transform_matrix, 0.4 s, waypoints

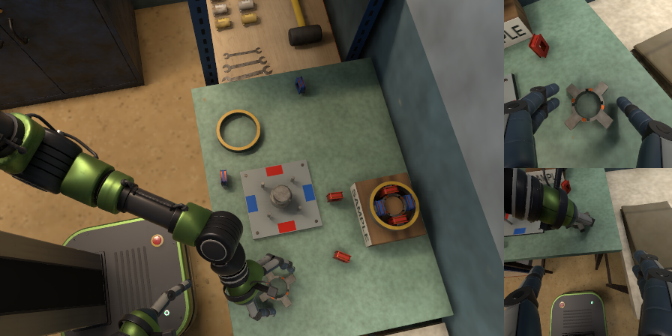R 341 -155 129, 64 0 -77, 0 -100 0, 126, tips 0 -75 146, 12 74 147, -12 74 147. L 528 -126 42, 60 -24 -77, -51 -85 -13, 84, tips 0 51 145, 12 -50 147, -12 -50 147. Base. Camera 468 -118 982, 6 28 -96, 98 -20 0
right matrix: 0.770 -0.002 0.638 0.341 -0.002 -1.000 -0.001 -0.155 0.638 0.000 -0.770 0.129; gripper: 0.126; thumb: 0.000 -0.075 0.146; index: 0.012 0.074 0.147; middle: -0.012 0.074 0.147
left matrix: 0.621 -0.510 0.596 0.528 -0.471 -0.850 -0.236 -0.126 0.627 -0.135 -0.768 0.042; gripper: 0.084; thumb: 0.000 0.051 0.145; index: 0.012 -0.050 0.147; middle: -0.012 -0.050 0.147
base: 0.000 0.000 0.000

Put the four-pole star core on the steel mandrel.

left matrix: 0.621 -0.510 0.596 0.529 -0.471 -0.850 -0.236 -0.124 0.627 -0.134 -0.767 0.022; thumb: 0.000 0.052 0.146
